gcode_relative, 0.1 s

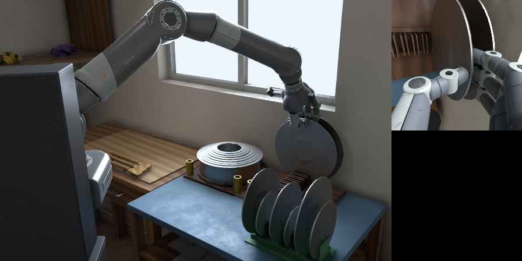R 442 -715 260, 37 -32 -87, 66 -58 49, 0, tips 0 6 166, 30 27 176, 0 26 177, -30 26 177. Base. Camera -867 -350 721, 94 1 -34, -1 -100 -4

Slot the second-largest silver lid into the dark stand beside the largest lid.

G91 G1 X1.0 Y-0.7 Z-2.9 A0.2 B0.1 C0.0 S0.0
